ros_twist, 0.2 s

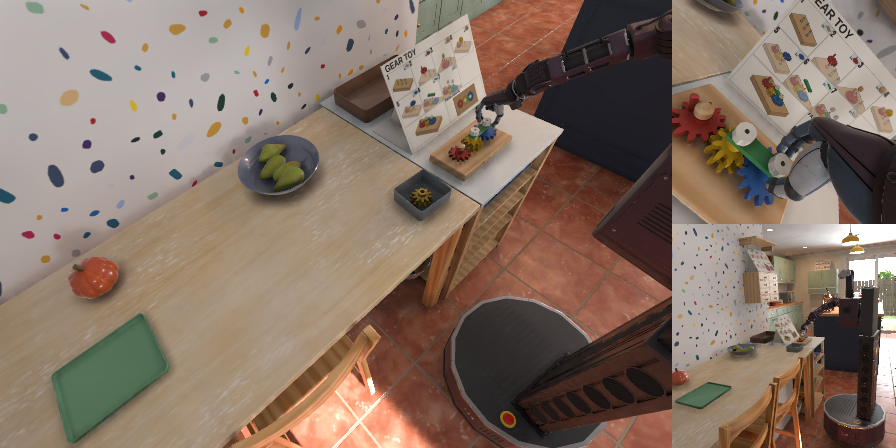R 571 -220 97, -1 -1 -100, 98 18 -1, 32, tips 12 17 105, 20 62 105, 5 61 105, -8 35 54, -18 34 48. Base. Camera 54 601 809, 54 -24 -81, -54 -83 -11

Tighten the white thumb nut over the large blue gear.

twist: {linear: {x: 0.003, y: -0.005, z: 0.002}, angular: {x: 0.00, y: 0.01, z: 1.07}}
gripper: {position: 0.031}
thumb: {thumb_x: 0.000, thumb_y: 0.000, thumb_z: 0.000}
index: {index_x: 0.000, index_y: 0.000, index_z: 0.000}
middle: {middle_x: 0.000, middle_y: 0.000, middle_z: 0.000}
ring: {ring_x: 0.000, ring_y: 0.000, ring_z: 0.000}
little: {little_x: -0.002, little_y: 0.002, little_z: 0.005}
cmd_vel: {linear: {x: 0.000, y: 0.000}, angular: {z: 0.00}}
